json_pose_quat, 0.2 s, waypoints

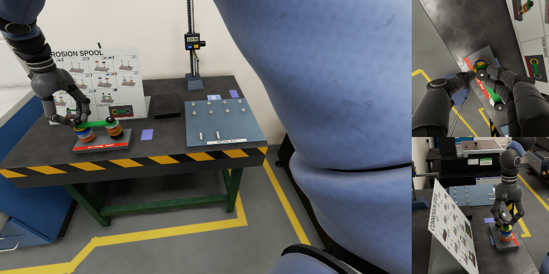R 778 197 130, 0 0 -100, 71 -70 -1, 20, tips 0 -21 177, 15 23 178, -15 20 179. Base. Camera 132 -32 531, 67 -27 -69, -38 -93 0
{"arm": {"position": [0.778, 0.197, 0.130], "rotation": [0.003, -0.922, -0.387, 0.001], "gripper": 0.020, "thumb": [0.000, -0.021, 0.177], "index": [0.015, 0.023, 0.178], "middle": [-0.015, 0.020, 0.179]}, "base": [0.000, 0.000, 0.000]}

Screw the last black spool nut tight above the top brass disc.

{"arm": {"position": [0.779, 0.198, 0.130], "rotation": [0.004, -0.949, -0.316, 0.001], "gripper": 0.003, "thumb": [0.000, -0.013, 0.174], "index": [0.015, 0.015, 0.176], "middle": [-0.015, 0.016, 0.177]}}
